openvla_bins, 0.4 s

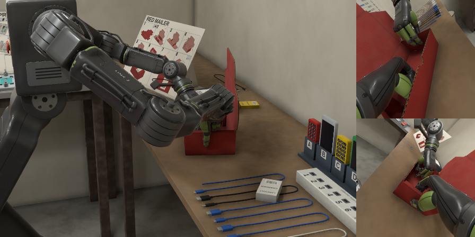R 81 66 1606, -1 87 50, -12 -49 86, 6, tips 15 36 124, 23 57 125, 6 56 124, -10 44 60, -21 41 55. L 61 46 1748, 9 97 24, -62 -13 77, 0, tips 20 -44 80, 17 -49 125, 6 -44 75, -10 -40 66, -22 -39 59. Base. Camera 1471, -1 -94 -35

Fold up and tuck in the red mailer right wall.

128 122 126 128 128 128 26 127 119 130 128 132 128 128 131 129 128 128 128 128 128 129 133 128 128 128 128 128 0 129 127 128 128 127 129 128 128 128 128 128 128 128 128 128 128 128 128
